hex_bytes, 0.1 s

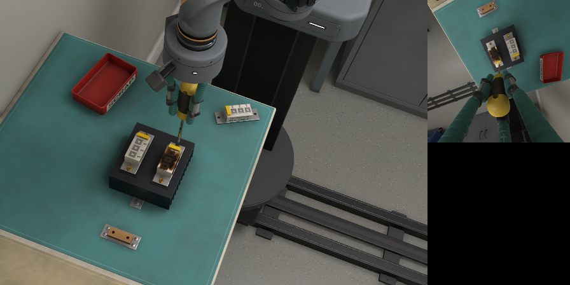R 67 876 646, 0 100 1, -100 0 -2, 28. Base. Camera 1915, 11 83 55, 99 -14 0

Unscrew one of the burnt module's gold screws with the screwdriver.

7F98048037FA8015E3D878007FC800
